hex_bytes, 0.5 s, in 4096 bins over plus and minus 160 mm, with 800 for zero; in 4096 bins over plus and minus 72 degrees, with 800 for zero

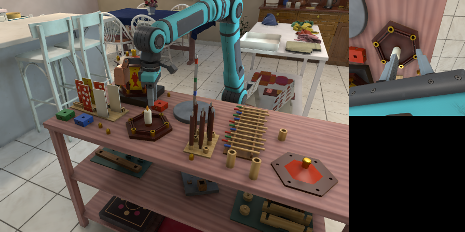R -84 410 810, 0 100 0, -15 0 -99, 40. Camera 1336, 0 51 86, 100 0 0

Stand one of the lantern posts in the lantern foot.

D6175260E8047FE948A32
